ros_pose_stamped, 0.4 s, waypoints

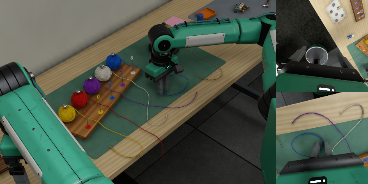R 375 -576 821, -1 0 -100, 71 70 -1, 17. L 649 -17 1111, 0 0 -100, 0 -100 0, 110. Camera 395 514 1763, 4 -75 -66, -100 -1 -5
right_pose: {position: {x: 0.3745, y: -0.5761, z: 0.8211}, orientation: {x: -0.388, y: -0.922, z: 0.002, w: 0.006}}
right_gripper: {position: 0.0174}
left_pose: {position: {x: 0.6490, y: -0.0167, z: 1.1106}, orientation: {x: -1.000, y: 0.000, z: 0.001, w: 0.001}}
left_gripper: {position: 0.1100}

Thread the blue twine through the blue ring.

right_pose: {position: {x: 0.3737, y: -0.5762, z: 0.8113}, orientation: {x: -0.388, y: -0.922, z: 0.002, w: 0.006}}
left_pose: {position: {x: 0.6490, y: -0.0169, z: 1.1106}, orientation: {x: -1.000, y: 0.000, z: 0.001, w: 0.001}}
